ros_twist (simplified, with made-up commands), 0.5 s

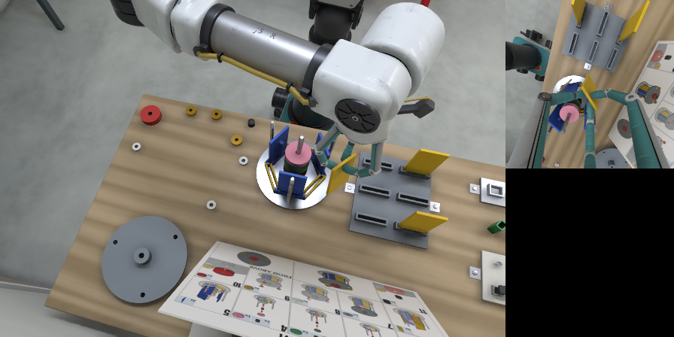R 478 123 157, 0 1 -100, 100 -7 0, 10, tips 0 -12 199, 7 5 196, -11 8 200. Camera 782 75 738, -37 -17 -91, -35 94 -3

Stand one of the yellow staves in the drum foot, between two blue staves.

twist: {linear: {x: 0.008, y: -0.029, z: -0.024}, angular: {x: 0.00, y: 0.00, z: 0.13}}
gripper: {position: 0.000}
thumb: {thumb_x: 0.000, thumb_y: 0.000, thumb_z: 0.000}
index: {index_x: 0.000, index_y: 0.000, index_z: 0.000}
middle: {middle_x: 0.000, middle_y: 0.000, middle_z: 0.000}
